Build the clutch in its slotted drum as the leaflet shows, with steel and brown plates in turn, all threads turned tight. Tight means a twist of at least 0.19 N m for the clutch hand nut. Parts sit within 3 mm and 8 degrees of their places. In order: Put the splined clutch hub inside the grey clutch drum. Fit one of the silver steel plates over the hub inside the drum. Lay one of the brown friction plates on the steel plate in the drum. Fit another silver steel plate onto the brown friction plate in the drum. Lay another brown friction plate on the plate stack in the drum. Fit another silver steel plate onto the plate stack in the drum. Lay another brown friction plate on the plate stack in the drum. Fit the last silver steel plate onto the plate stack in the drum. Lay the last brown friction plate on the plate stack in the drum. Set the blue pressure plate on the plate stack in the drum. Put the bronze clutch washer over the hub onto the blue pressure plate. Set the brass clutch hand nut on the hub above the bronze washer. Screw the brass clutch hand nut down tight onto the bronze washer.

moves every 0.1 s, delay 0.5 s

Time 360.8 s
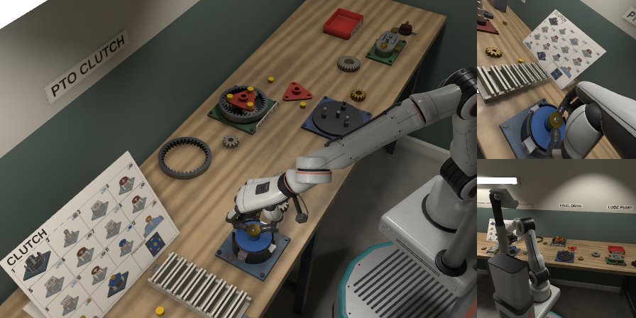C548 R511797460496600500402497517016t521540654i525589656m509564589r486561579l469559572e640700489

R501499496501520500500
R501498497501520500500
R501498496501520500500t510516494
R500499496501518500500
R500499496501512500500t507515495
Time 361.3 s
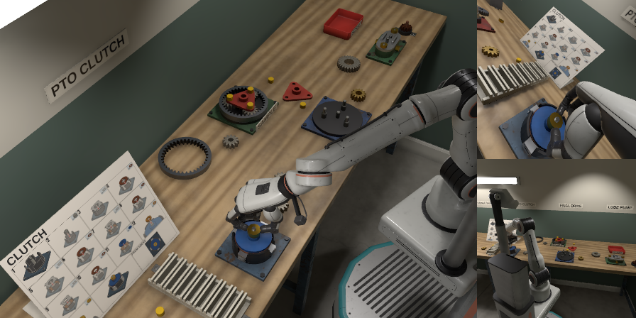C548 R512797460497600500402497522016t521540654i525590656m509564589r486561579l469559572e639701488

hold
R498498495
hold
hold
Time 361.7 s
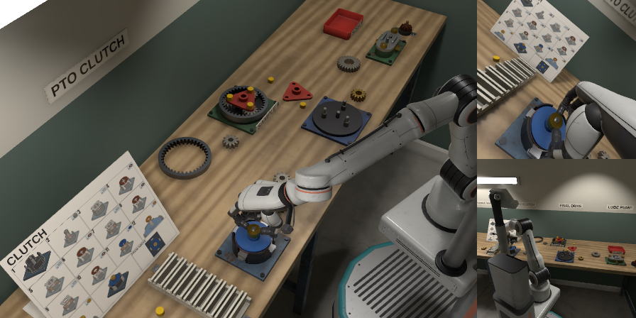C548 R512797460497600501413497549016t518540654i525590656m509564589r486561579l469559572e636702485

R499498495500508500500
R499498495500516500500
R499499495501520499500
R499499495501520499500
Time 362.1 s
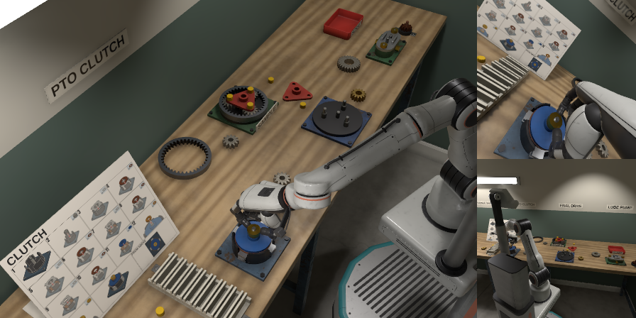C548 R512797460497600502418496557014t517541654i525589656m509564589r486561579l469559572e634703483

R499499496501519499500
R499499497501518499500
R499499497501512499500
R499499498
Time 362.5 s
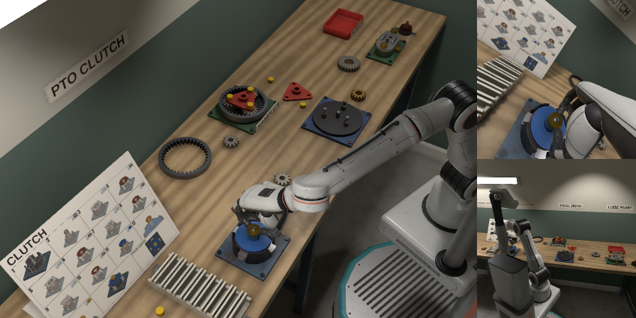C548 R512797460497600501425497566014t516541654i525589656m509564589r486561579l469559572e632705482

hold
hold
hold
R500499498500509499500
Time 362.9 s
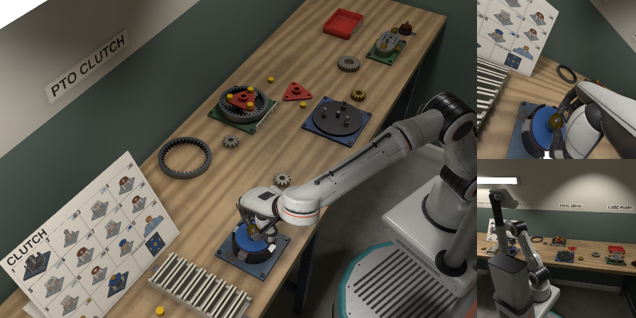C548 R512797459498600502447497585015t516540654i525590656m509564589r486561579l469559572e625709477

R500499498500517500500
R499499497500521500500
R498499497500521499500
R498500498500520499500
R499500499501517499500t507514495i503486494
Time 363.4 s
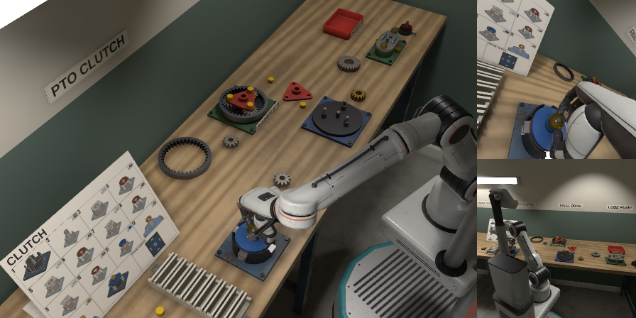C548 R512797459498600503450496586015t515540654i525590656m509564589r486561579l469559572e624710476

R499500500501511498500
R499500500500505498500
hold
hold
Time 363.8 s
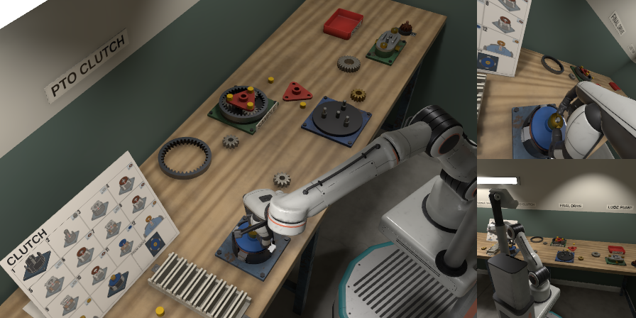C548 R513796459498600503475497597015t518540654i525590656m509564589r486561579l469559572e618716472

hold
R499500500500512500500
R499500500500522500500
R499500500500525499500
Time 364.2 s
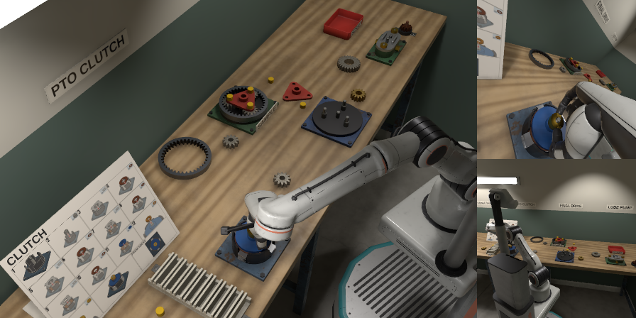C548 R513796458499600503491496600015t516541654i526590656m509564589r486561579l469559572e613721470

R499500500499524499500
R501501500499516499500
R502501500499508499500
hold
R502501500500501499500
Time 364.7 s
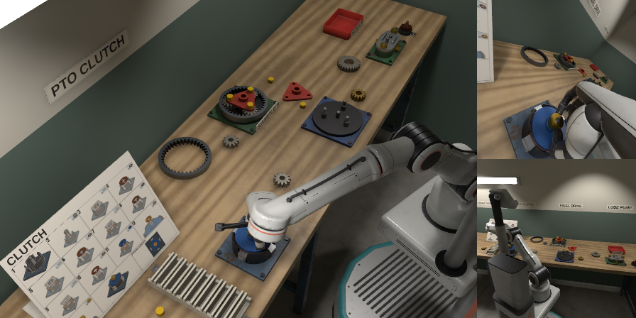C548 R513796458499600504506496600015t514541654i526590656m509564589r486561579l469559572e608726468

hold
hold
hold
R501501501500499499500t503507498i501492497
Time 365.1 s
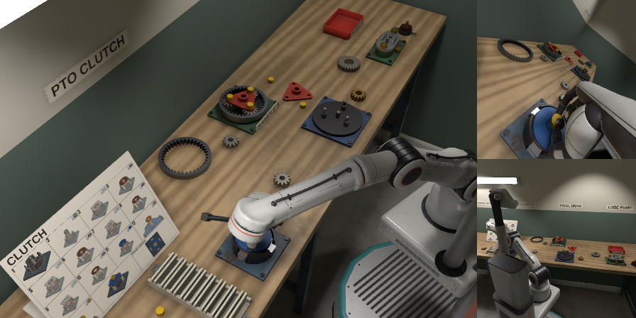C548 R512796458500600503529497596017t517540654i526591657m509564589r486561579l469559572e601736466

R501501501500497499500t499500500i500499500
R501500501499496499500t500499500i500501500
R501500501499493499500t500498500i500501500
R501500501500485499500t500498500i500502500
R501499501500476500500t500498500i500502499
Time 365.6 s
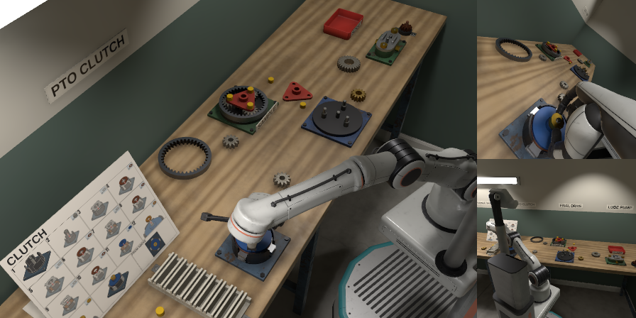C548 R512796458500600504530496595016t518540654i526591657m509564589r486561579l469559572e601736466

R501498501500470501500t502493501i499508500m500499506r500498505l501497503
R501498501500466501500t504493502i498507500m500499508l501497505
R501498501499464501500t505496501m500499508r500498510l501497508
R500498501499462501500t504501500i499501500m500500509r500498507l501499506
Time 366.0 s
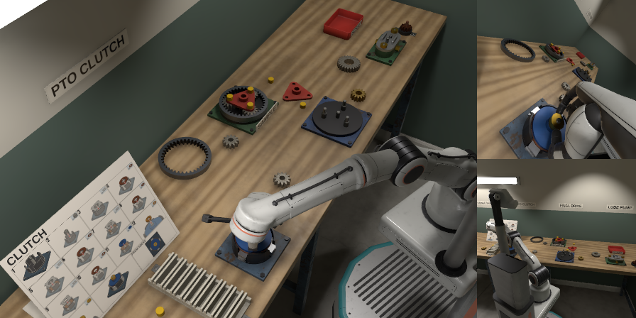C548 R512796458501600503523497597020t517538654i525593657m509564589r486561579l469559572e602734467

R500497501499460501500m499500508r500500505
R501498501500458501500t501502499m499500507r500500503l500500502
R501498501499457501500r500500503l500500503
R500498501499457501500
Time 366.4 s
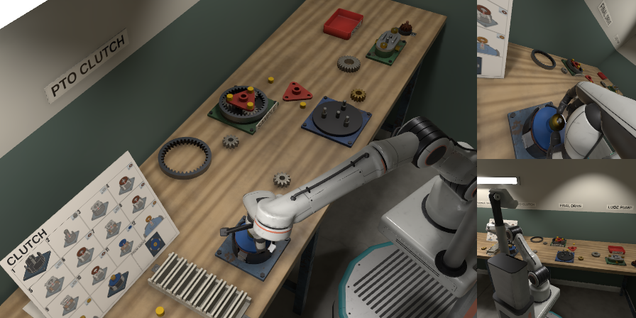C548 R512797459500600504481496598028t519531655i525599657m509563594r486559583l469557575e614719471

R500498501499463501500r500499502l501500502
R501498501499471501500
R501498501498476501500r500500501
R501498501498476500500
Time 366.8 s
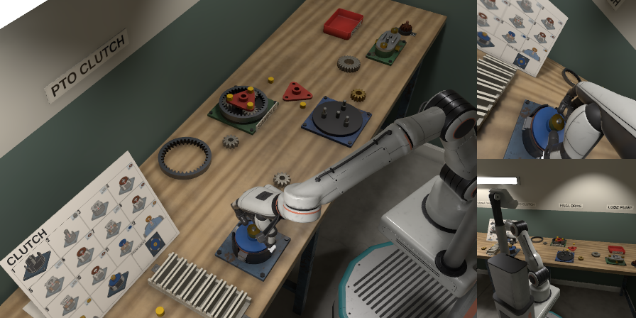C548 R512797459499600503429497571028t523532655i524601657m509562604r486558590l470556581e629706480

R500498501499477500500
R500499501499479501500
R500499501499480501500
R500499501499480500500
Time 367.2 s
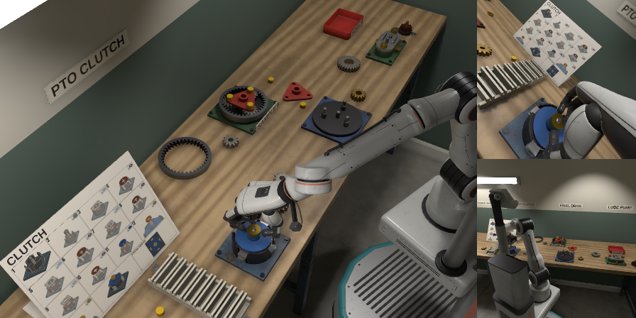C548 R511797458498600502403497523028t523533654i524600657m508562605r486557593l470556584e638701488

R500499500498481500500
R500499500498481500500
R500498500499479500500
R500498500499477500500
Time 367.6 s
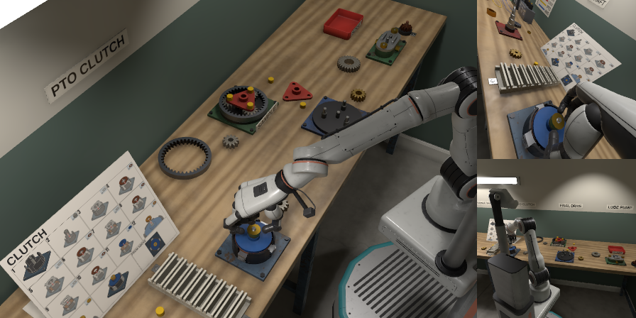C548 R511797458497600501401497489028t523533654i524600657m508562605r486557594l470556584e640700491

R500499500498480500500
R500499500498488500500
R501498500499495500500
hold
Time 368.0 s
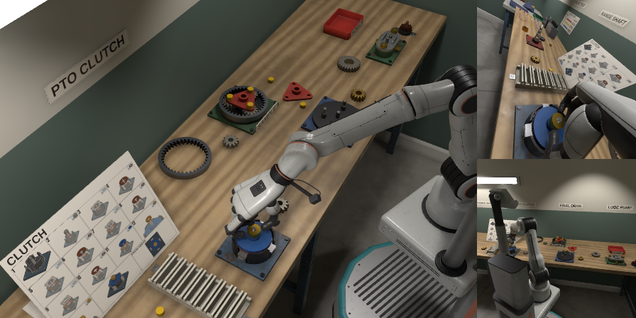C548 R511797459497600499408497462028t523533654i524600657m508562605r486557594l470556584e638701493

hold
hold
Rt501506500i500495500
R500499500499501500500t501507500
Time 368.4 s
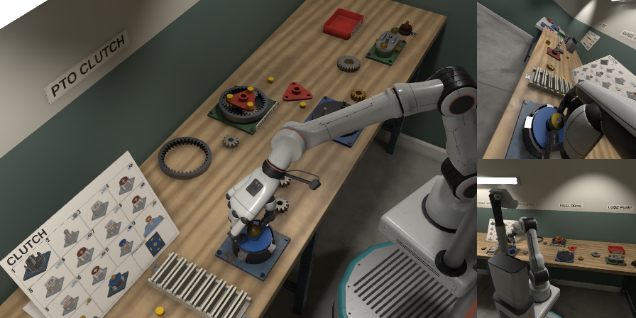C548 R511797458497600498421497438028t523533654i524600657m508562605r486557594l470556584e633703494

Ri501495500
Rt500499500i501494500
R501499500t500498500
Ri501495500
Ri501494500
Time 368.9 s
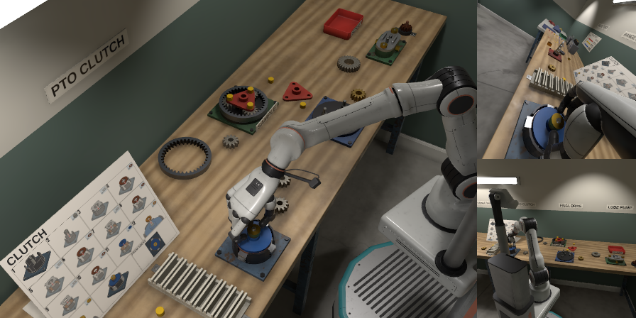C548 R511797458497600498422497437026t523534654i524600657m508562605r486557594l470556584e633703495

R501500500500501500500t500506498i500494497m500500499r500500499l500500499
R502500501500508500500t501512496i501490494m501500495r500500496l500500496
R502500501500515500500t501517494i502486492l501500496
R502499501501519500500m500500495r500500496l501501496
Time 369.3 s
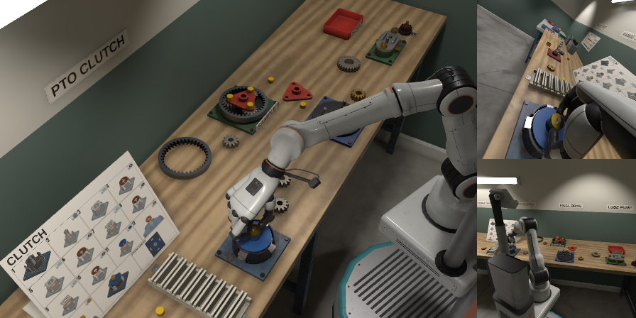C548 R511797458497600497422496438020t524536655i525593657m508562605r486557594l470556584e633703495

R502498501501520500500t503515496i502485494m500500496r500500496l501501496
R502498501501520500500t505515496m500500496r500500496
R502499501501518501500m500500496r499501496l500501497
R501499502501511501500m500500496r499501496l500501497
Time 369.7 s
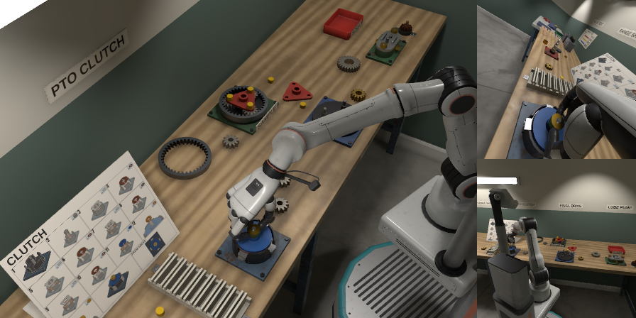C548 R511797458498600497417496445017t523538654i525590656m509562602r486557591l470556582e633702494

R502499499500505500500i503485494m500500496r499501496l500501497
Rm500500496r500501496l500501497
Rt506515495m500501496
hold
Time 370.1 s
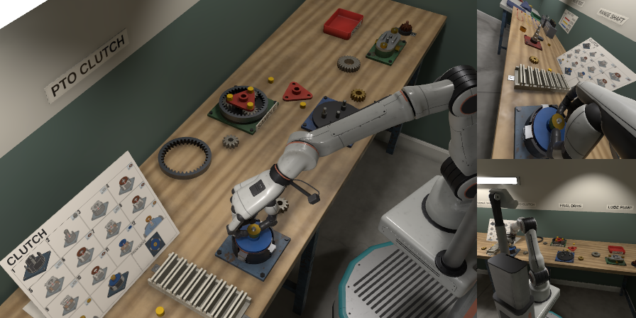C548 R511797458498600498405497470017t520539654i525591656m509562597r486557586l470557577e638701493

Rm500502498r500502498l500501499
R502499498
hold
R502499498501501500500
